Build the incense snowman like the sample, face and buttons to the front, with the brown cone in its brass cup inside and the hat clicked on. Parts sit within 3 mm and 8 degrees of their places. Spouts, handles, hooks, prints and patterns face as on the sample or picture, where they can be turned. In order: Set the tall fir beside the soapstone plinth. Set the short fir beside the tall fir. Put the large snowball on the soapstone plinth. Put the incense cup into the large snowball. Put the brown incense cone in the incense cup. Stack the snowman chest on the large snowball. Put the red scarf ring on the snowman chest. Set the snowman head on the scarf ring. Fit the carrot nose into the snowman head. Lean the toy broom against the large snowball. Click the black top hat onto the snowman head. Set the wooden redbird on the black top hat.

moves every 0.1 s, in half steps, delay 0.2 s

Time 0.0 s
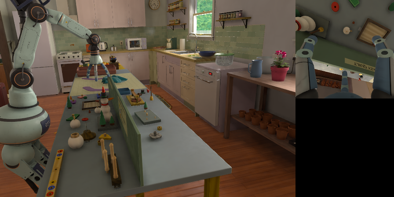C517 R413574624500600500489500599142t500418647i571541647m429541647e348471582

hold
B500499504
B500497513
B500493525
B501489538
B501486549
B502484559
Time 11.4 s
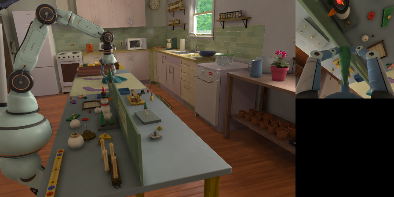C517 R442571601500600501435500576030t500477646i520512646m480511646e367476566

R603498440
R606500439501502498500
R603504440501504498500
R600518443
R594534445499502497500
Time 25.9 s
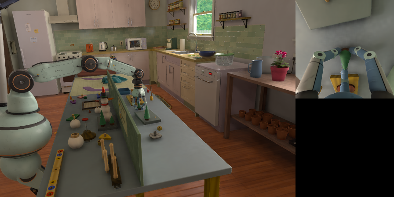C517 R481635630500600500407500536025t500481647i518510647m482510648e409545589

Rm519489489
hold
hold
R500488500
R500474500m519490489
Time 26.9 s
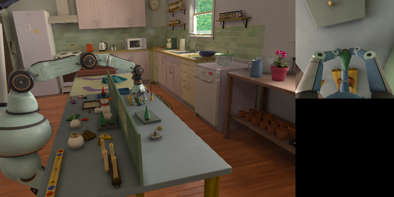C517 R482626630501600500407501536019t500484645i516509646m484509645e408540589

R500474500
R500488500
R500496500
hold
hold
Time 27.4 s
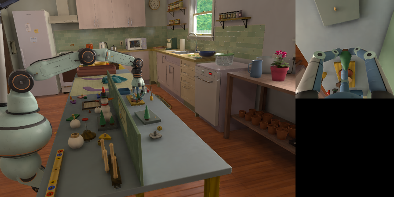C517 R482616630501600500407500536019t500484645i516509646m484509645e407535588

B500498502
B500491508
B499484515
B499481518
B500484514
B500492507
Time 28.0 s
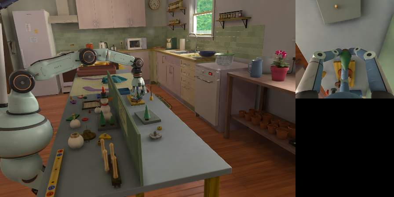C517 R482616631500600500406500533019t500484645i516509646m484509645e409535587

hold
hold
hold
hold
hold
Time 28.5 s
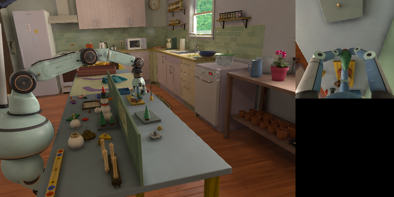C517 R482616632501600500405501531019t500484645i516509646m484509645e410535586

hold
hold
R504486491500498500500
R511472476
R520464452500494500500
R531462429498490499500
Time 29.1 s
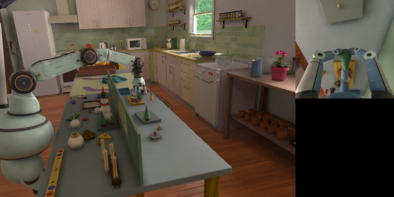C517 R483615631501600500405500531019t500484645i516509646m484509645e410534586

R543462409498488499500
R547468400498486499500
R547482396498484499500
R548492392498484499500
R549508395498486499500
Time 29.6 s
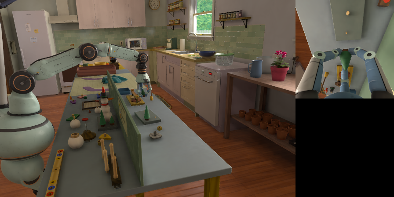C517 R491606614501600500403501523019t500484645i516509646m484509645e414527576

R548526397498486499500
R543544408498488499500
R535554426498490499500
R525564448498492499500
R514568469
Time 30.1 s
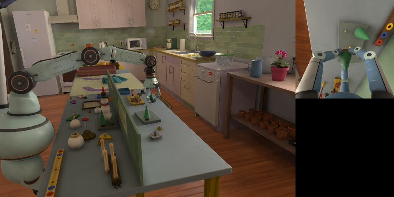C517 R506610583502600499400502508019t500484645i516509646m484509645e421533562

R507556486498498499500
R504538497
R501518503
R499506502
R500498500501500498500
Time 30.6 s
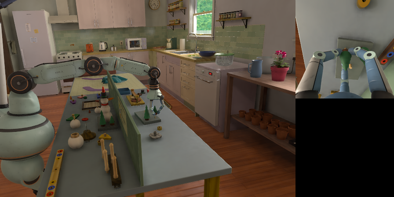C517 R510625575502600498400502504019t500484645i516509646m484509645e425545558

Rt500514493i480487488m519491489
R500500500
hold
hold
R500502500
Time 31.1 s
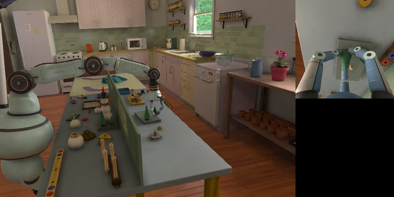C517 R510626575503600498400503504019t500484645i516509646m484509645e425544558

R498506499
R499510497
R501510498
R500512500
R500510500
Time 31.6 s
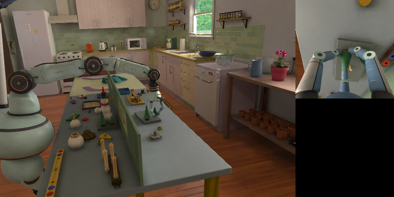C517 R509627575503600498400503504019t500484645i516509646m485509645e425544558

R500508500
R500508500
R500510500
R500510500
R500506500
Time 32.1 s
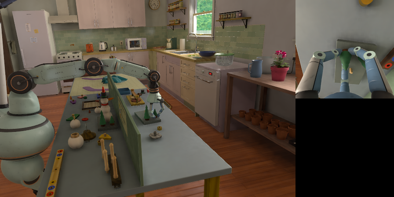C517 R509630575503600498400503504019t500484645i516509646m485509645e425546558

hold
hold
Rt500511495i484491491m514492492
Rt500504499i494497498m505497498
Rt500499500i501500500m499501500
Rt500497500i503501500m498502500
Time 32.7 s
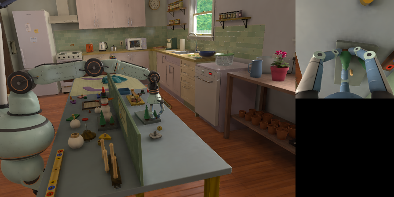C517 R509631575503600498400503504019t500484645i516509646m484509645e425547558

Rt500495500i504502500m496503500
Rt500490500i507504500m492504500
Ri507504500m492504501
Ri505503500m494503501
Ri502501500m496502501
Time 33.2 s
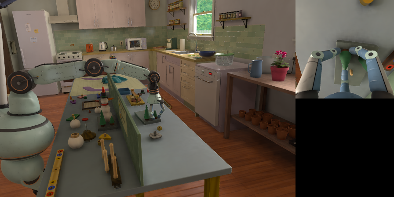C517 R509631575503600498400503504027t500479646i519511646m481511645e425547558

Rm496502501
R500502500m496502502
hold
R500500500
R500484500m496502502
R500464500
R500440500m501499500
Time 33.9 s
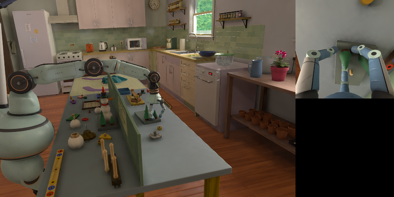C517 R509630575503600498400503504041t500472646i525514646m474515647e425547558

R500424500m503498499
R500414500
R500414500
R496416498499502502500
R492414494
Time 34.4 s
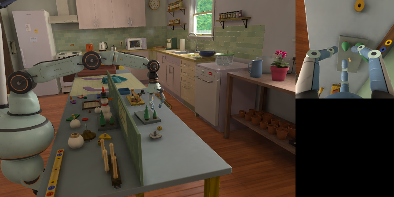C517 R509614575503600498400503504041t500472646i525514646m474514647e423537558

R484418488500506500500
R475420484500510500500
R463422476499514502500
R452430466499518502500t500493501i506504501m495503500
R435438456500524500500t500481501i516510501m484509500
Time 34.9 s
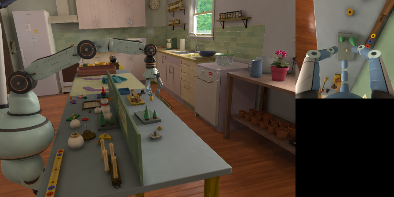C517 R505589572503600498401503510041t500472646i525514646m475514647e419523557

R417446446502530501500t500477501i520512501m480512500
R406458436501536503500t500483500i516509500
R403476434501538503500
R401488434501538503500i503502499
R399496433499538502500
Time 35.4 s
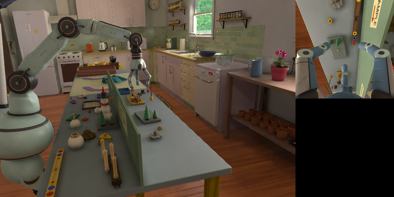C517 R484574557502600498407503536084t500450647i543525647m457525647e401494551

R400506431499538502500
R400516431501538503500
R402524432501538503500
R403530434499538502500
R405538438499536502500
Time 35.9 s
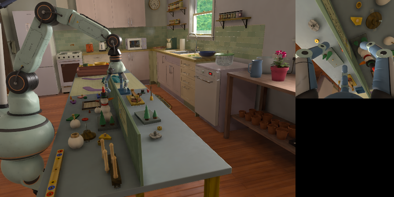C517 R457576538501600499426501567088t500448647i545526646m455526647e380476544

R409546440500536500500
R412552439500534500500
R414554439501532503500
R413560441501534503500
R416562443500534500500
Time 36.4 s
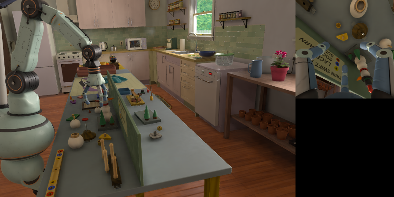C517 R432588521501600500453501588088t500448647i545526646m455526647e367470540

R419564446498530499500
R426564450499526502500
R440562459499522502500
R456558471499518502500
R475548484498510499500
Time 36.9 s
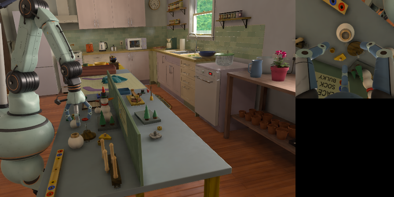C517 R412603507501600500478500597088t500448647i545526646m455526647e368470534

R490536493498504499500
R496518498
hold
R500500500
hold
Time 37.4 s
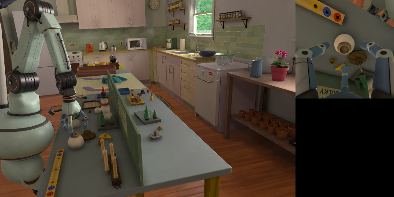C517 R406615502501600500487500599088t500448647i545526646m455526647e376474528

R500502500
R500516500
R500534500
R503550499
R503560499t500501500i499499500m501500500
R500550500t500505500i493496500m506496500
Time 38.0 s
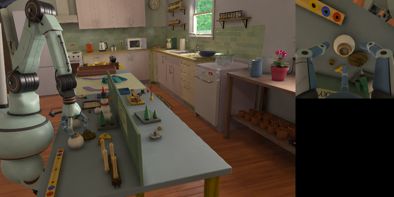C517 R406619502501600500487500599088t500448647i545526646m455526647e379476526

R500536500t500501500i499499500m501500500
R500518500t500507499i492495499m508495499
Rt500499500i502501500m499501500
hold
Rt500505500i496498500m504497500
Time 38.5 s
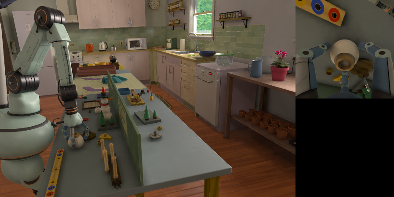C517 R406630502500600500487500599081t500451647i541524646m458525647e390484521

Rt500509500i496498500m504497500
Rt500501500i498499500m501499500
Rt500507499i490494499m510495499
Rt500515496i478487494m521488494
Rt500527492i467481487m533481487
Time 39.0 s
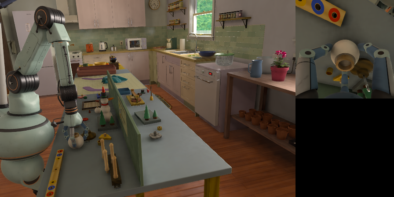C517 R406630502501600500487501599072t500457647i538522646m462522647e390484521

Rt500526492i468482487
hold
Rm531483487
hold
Ri469481487
R500498500
R502482501
R503462504
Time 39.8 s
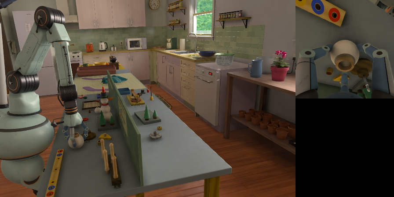C517 R406630502501600500487501599066t500459646i535521646m465520646e390484521

R506440507500498500500
R512426512500496500500
R520420518500492500500
R527420526502490501500
R540418537502486501500
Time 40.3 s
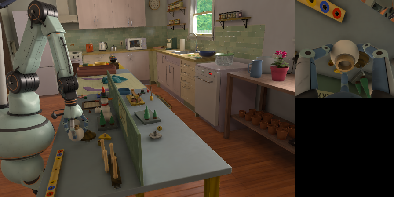C517 R408618503501600500485501599066t500459646i536521646m465520646e379476527

R551416546500482500500
R562418556500478500500
R570422564502476501500
R572428567502476501500
R574434568502474501500
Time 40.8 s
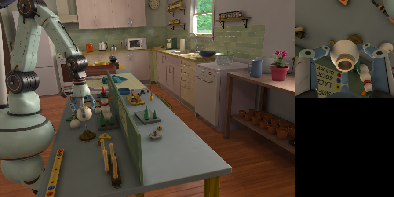C517 R417597513501600500473501596066t500459646i536521646m465520646e364469539

R576438569503474499500
R579440572503472499500
R580446575501472498500
R583452577501472498500
R583460577502470501500
